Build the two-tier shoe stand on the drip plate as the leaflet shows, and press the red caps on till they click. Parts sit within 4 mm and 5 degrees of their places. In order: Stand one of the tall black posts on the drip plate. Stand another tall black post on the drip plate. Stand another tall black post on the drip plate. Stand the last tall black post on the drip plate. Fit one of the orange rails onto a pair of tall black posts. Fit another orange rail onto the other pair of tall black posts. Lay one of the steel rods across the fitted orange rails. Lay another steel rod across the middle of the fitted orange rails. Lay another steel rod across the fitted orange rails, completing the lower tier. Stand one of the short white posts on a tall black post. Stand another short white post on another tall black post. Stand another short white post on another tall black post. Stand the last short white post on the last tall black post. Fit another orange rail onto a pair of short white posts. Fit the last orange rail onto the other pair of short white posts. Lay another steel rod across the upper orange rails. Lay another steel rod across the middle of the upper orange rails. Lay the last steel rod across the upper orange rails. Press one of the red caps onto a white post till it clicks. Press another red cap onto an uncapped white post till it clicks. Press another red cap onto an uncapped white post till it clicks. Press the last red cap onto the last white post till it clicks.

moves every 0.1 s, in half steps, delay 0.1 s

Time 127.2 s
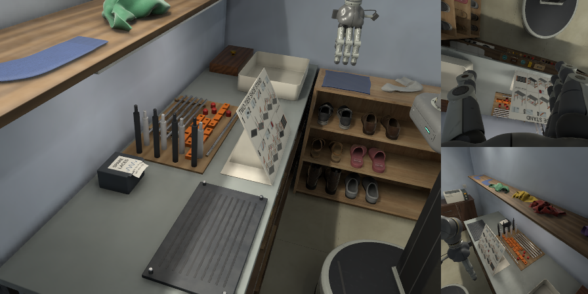C533 R622614604500600500490500401152t500408676i530590678m500590678r470590678e679503535

hold
B501500503
B503500512
B505500525
R498500498 B507500537
B510500547
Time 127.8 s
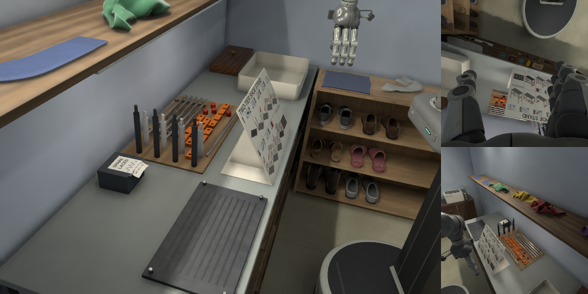C533 R613614599500600500496500400152t500408676i530590678m500590678r470590678e675503533

R498500498 B512501556
B513501565
B514501570
B516501573
R500500498 B517501576
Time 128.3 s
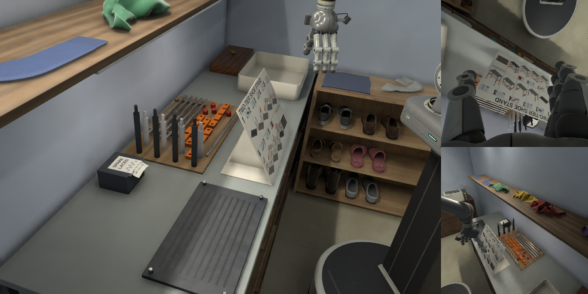C533 R585614574500600500521500402152t500408676i530590678m500590678r470590678e661503526

B516501576
B515501575
B515501571
B514501565
B512501557
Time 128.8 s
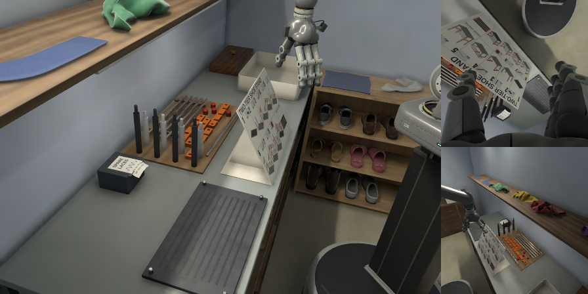C533 R562614538500600500547500412152t500408676i530590678m500590678r470590678e648503513

B510501548
B508501538
R501500503 B506500526
B503500514
B503500502
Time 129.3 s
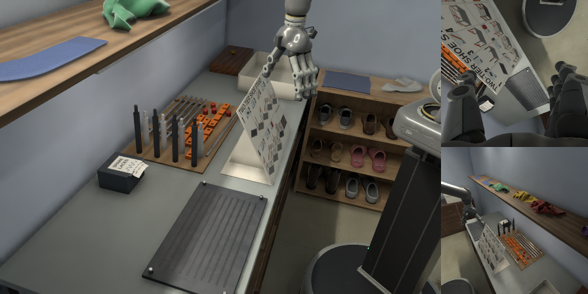C533 R554614520500600500558500419152t500408676i530590678m500590678r470590678e643503507

R503498504 B508500488
B517500472
R496502500 B527499457
R496502500 B535498444
B541498435
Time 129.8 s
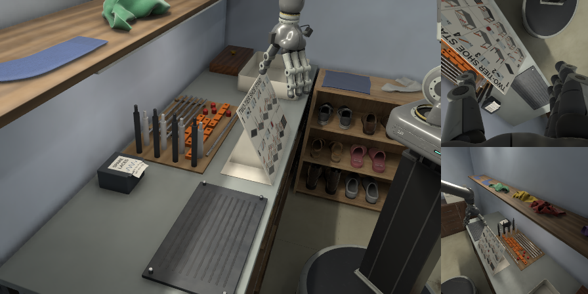C533 R549614530500600500548500412152t500408676i530590678m500590678r470590678e635503505

R499500502 B544497432
B545497429
B545497430
B542497435
B537498443
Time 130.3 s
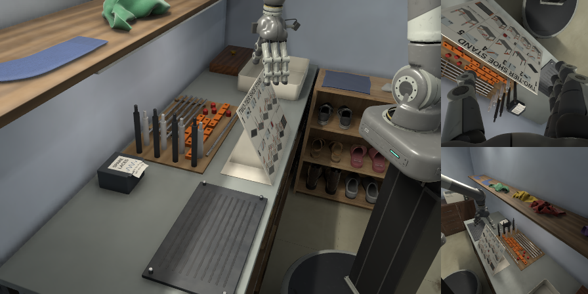C533 R540614552500600500523500403152t500408676i530590678m500590678r470590678e617503506

B530499455
B522499467
R502500498 B512499480
hold
R502498498
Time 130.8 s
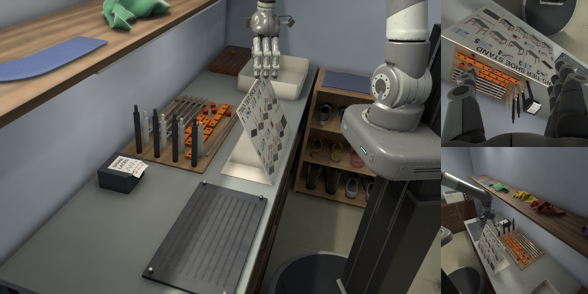C533 R538614562500600500512500401152t500408676i530590678m500590678r470590678e610503507

hold
hold
hold
hold
hold
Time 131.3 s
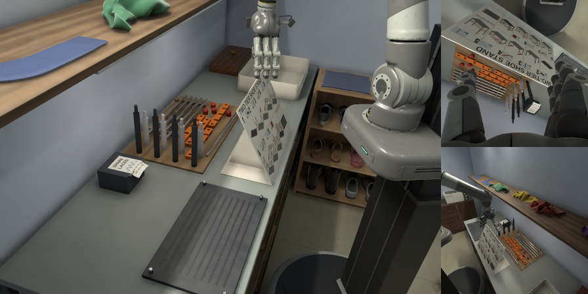C533 R538614561500600500513500401152t500408676i530590678m500590678r470590678e610503507

Ri500505498r500505498
Ri500516492r500516492
Ri500522488r500522488
Ri500523486r500523486
Ri500516489r500516489
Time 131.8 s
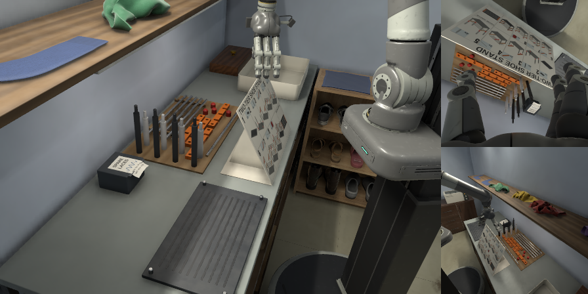C533 R538614561500600500513500401152t500407676i530611668m500590678r470611668e610503507

Ri500513490r500513490
Ri500509493r500509493
hold
Rt500504500m500497500
R496500498500504502500t500512500m500489500
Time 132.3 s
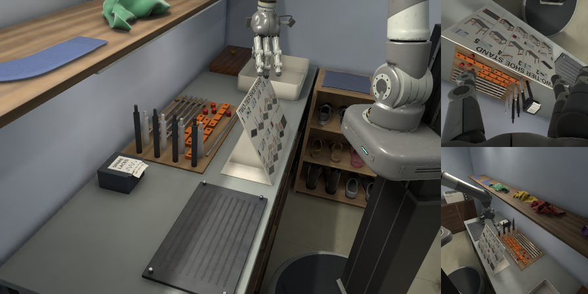C533 R538614561500600500513500401152t500408676i530625657m500590678r470625657e610503507

R492500498498510502500m500488500
R486502496498518504500t500510499m500489499
R480502494496526506500t500508499m500490499
R476502494496532506500t500507500m500489500
R474504494496534506500t500507500m500488500
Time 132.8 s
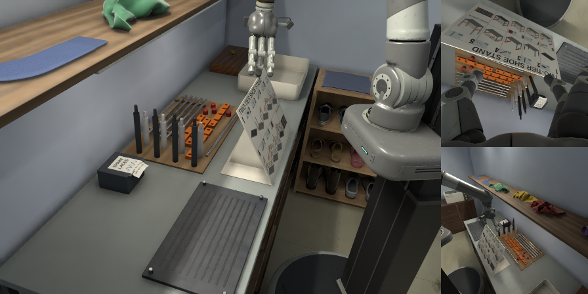C533 R534614560496600498493497400124t500423676i530625657m500571678r470625657e609503508

R474504492494534506500t500507500m500488500
R474504492492536506500t500507500m500488500
R474504492492536506500t500508500m500488500
R474504492494534508500t500508500m500488500
R474504492494534506500t500509500m500488500
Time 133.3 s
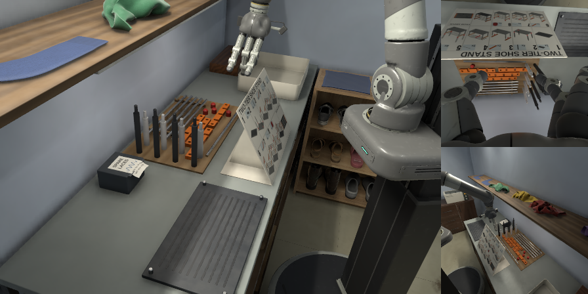C533 R526616558489599494460490409096t500433676i530625657m500553678r470625657e607504510

R476504492492534506500t500509500m500488500
R476506492490534506500t500510500m500488500
R476508492490536506500t500510500m500488500
R476508492490536506500t500510500m500488500
R476506490490534504500t500509500m500495500
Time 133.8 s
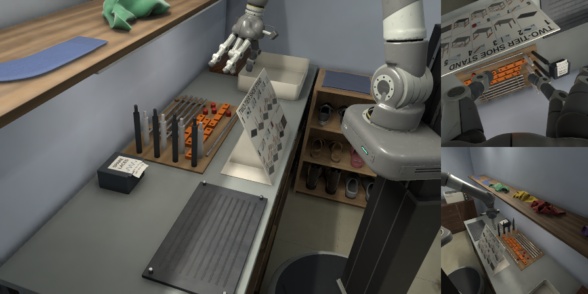C533 R520617555482598490433480429066t500446676i530625657m500535678r470625657e604505511

R478506492488534504500t500511500m500495500
R478508492488534504500t500512500
R478510492488534504500t500512499
R478510490488532504500t500512499
R480510490488532504500t500508498i500499501m500487496r500499501
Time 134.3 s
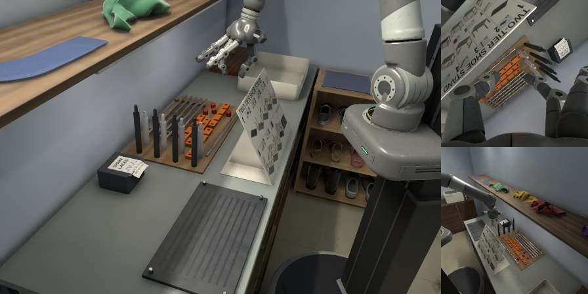C533 R513620553475596486414471457046t500461676i530625657m500531678r470625657e602506513

R480510492488534504500t500502500i500500499m500499500r500500499
R480510492486534502500t500505499i500499500m500493498r500499500
R480510490484532502500t500502501i500501499m500507502r500501499
R480512490484532502500i500505496m500505501r500505496
R482512492486534502500i500505496r500505496
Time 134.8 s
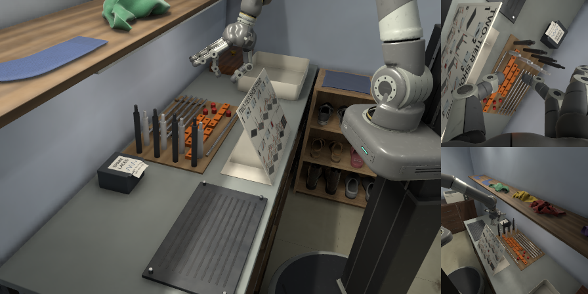C533 R507623550468593482406466491038t500467676i530622659m500528678r470622659e600508515

R482512492486534502500
R482512490484532502500
R482514490482532502500
R484514490482532502500e498506514
R484514490482532502500
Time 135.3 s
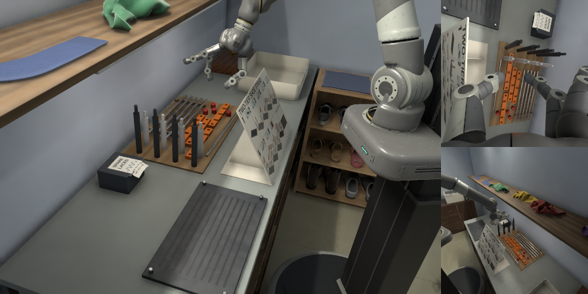C533 R502626547461590479409467526040t500467676i530624658m500530678r470624658e598509517

R484514490482532500500
R484516490482530500500
R482516488482530500500
R484516490480530500500
R486518488480530500500
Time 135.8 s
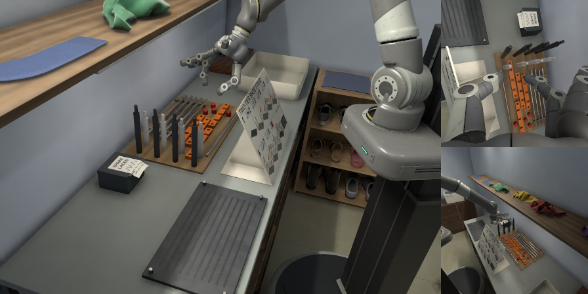C533 R497630544455586475421475557040t500467676i530623658m500530678r470623658e595511519

R488522488480530500500
R488522488480530500500
R488524486478530500500
R490530482478530500500
R492536480480526500500
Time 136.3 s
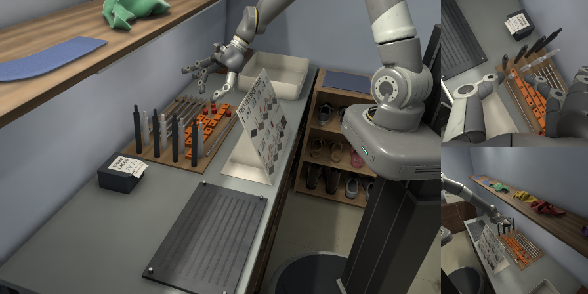C533 R494637540448581473442490581040t500467676i530623658m500530678r470623658e593514523

R496540476482522502500
R502548470486518502500
R506554468490514502500
R500546472494510502500
R496534482
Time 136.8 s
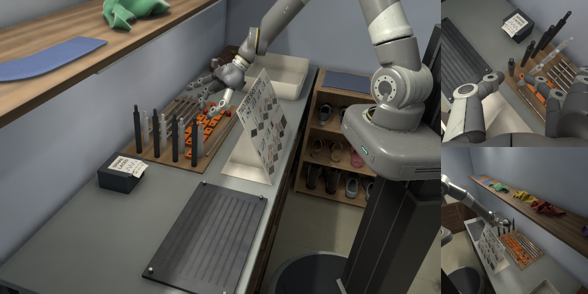C533 R494650533443577472455500589040t500467676i530623658m500530678r470623658e591519531

R494520490
R494510494500500502500
R496504498
R500502500
hold
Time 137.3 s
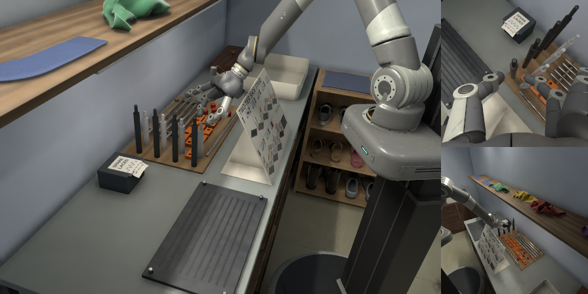C533 R493653531442577472456500590040t500467676i530623658m500530678r470623658e590522534

hold
R490516494
R480534490
R474542488
R474538488498500500500
R476532488
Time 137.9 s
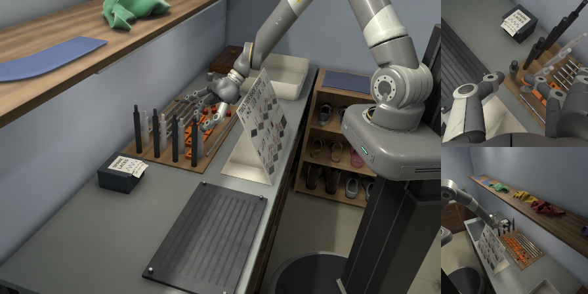C533 R488660529442577471455500589040t500467676i530623658m500530678r470623658e585529539

R480526490
R490514494
R498504498
hold
hold
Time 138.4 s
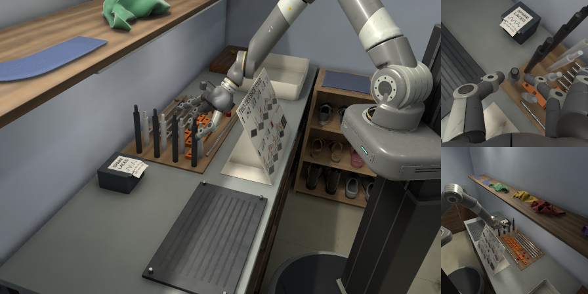C533 R485665527442576471455501589040t500467676i530623658m500530678r470623658e583532542

Rt500504500m500497500
Rt500512500m500489500
Rt500512500m500489500
Rt500512500m500489500
Rt500503499i500501499m500496499r500501499
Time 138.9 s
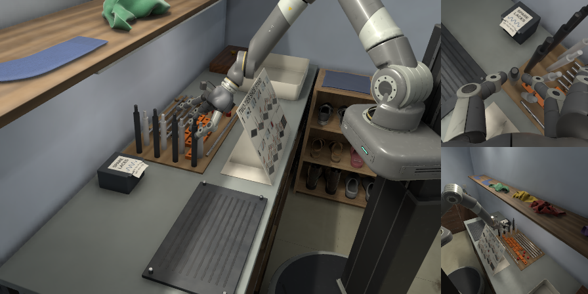C533 R485665527442576471455501590021t500476676i530623658m500521678r470623658e583532542

Rt500505498i500498502m500493497r500498502
R500498500t500507497i500493505m500488495r500493505
R500488500i500491508m500489496r500491508
R500478500i500491507r500491507
R502468500i500494504r500494504
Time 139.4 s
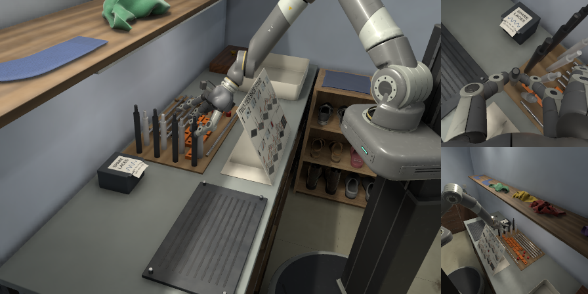C533 R485663528442576471456501590017t500479676i530614666m500519677r470614666e583530540

R500464500i500495503r500495503
R500466498i500494504r500494504
R500474498i500493504r500493504
R500486500
hold
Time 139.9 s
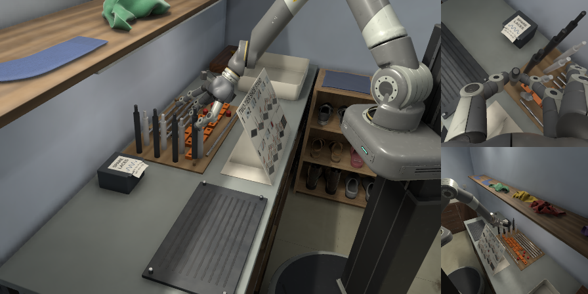C533 R485655527442576471456500590017t500479676i530605672m500519677r470605672e585524534

R498498500i500496502r500496502
Ri500496502r500496502
R500498498
R498490490i500496502r500496502
R496476476
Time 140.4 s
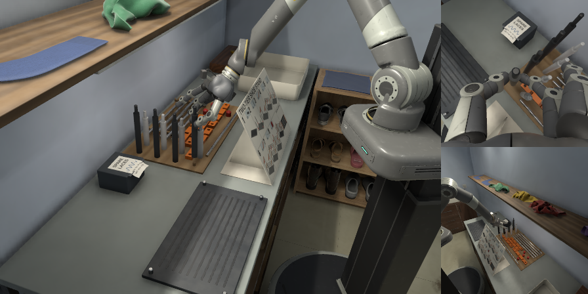C533 R485655527442576471456501590017t500479676i530600674m500519677r470600674e585524533

R494462458502500500500
R491452440
R489446426
R487444416
R485448410500498500500
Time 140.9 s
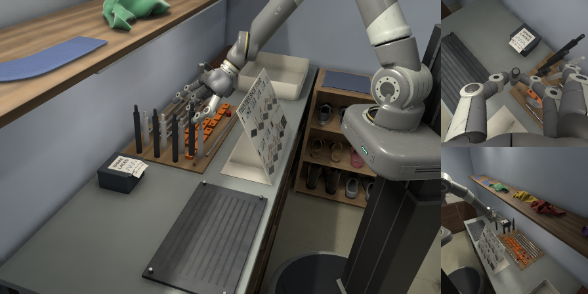C533 R483643512442577472456500590017t500479676i530597676m500519677r470597676e587514519

R485454406
R483460404
R483466402
R483474400500498502500
R483480398
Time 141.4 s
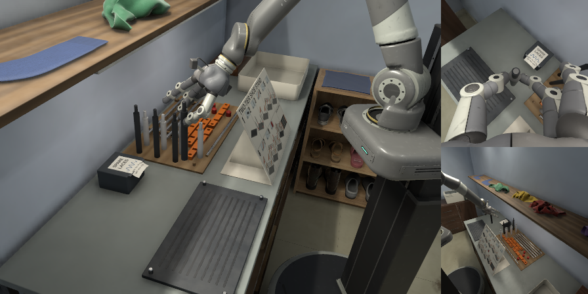C533 R478631486442577471455500589017t500479676i530597676m500519677r470597676e588508503

R483486398
R483490398
R483496396
R483502396
R481510398
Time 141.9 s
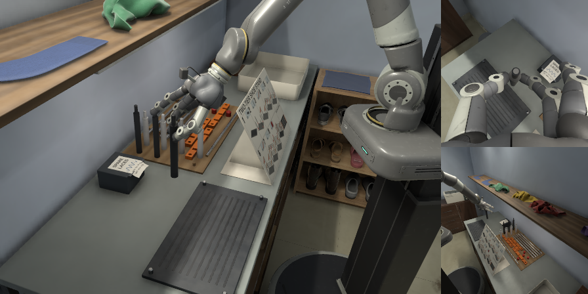C533 R474629457442576471454499589017t500479676i530597676m500519677r470597676e582508492

R481514398
R483520400
R483526400
R485536404
R485544408
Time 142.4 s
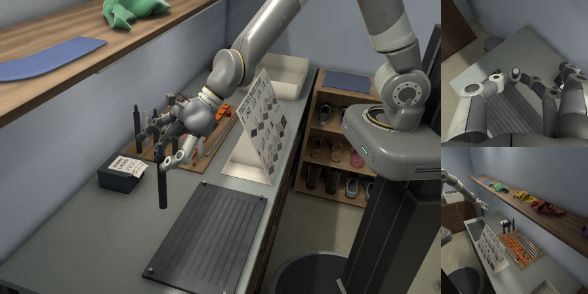C533 R469635429442576471454499589017t500479676i530597676m500519677r470597676e570514480

R485550414
R487556422
R489558438500498502500
R493556456
R494544478
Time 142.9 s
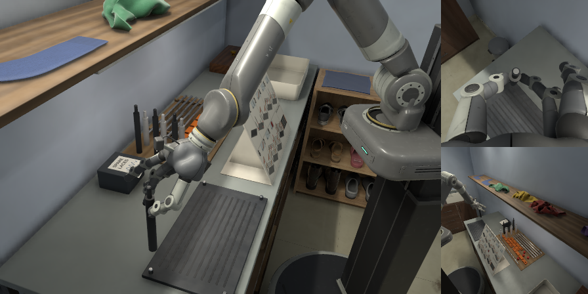C533 R465650408442576471454499589017t500479676i530597676m500519677r470597676e554528476

R496532490
R500520498
R502512500
hold
hold
